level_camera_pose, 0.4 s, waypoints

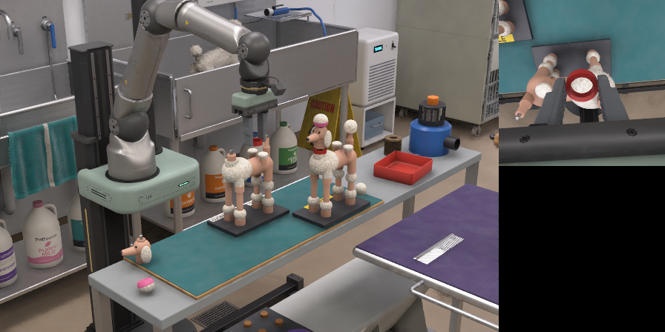R 8 608 1699, 1 100 0, -71 0 -70, 34. Base. Camera 867, 0 37 93, 100 1 0
R502652675501600500429500430034 B500500500

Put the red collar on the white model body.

R487654679500600500430500428022
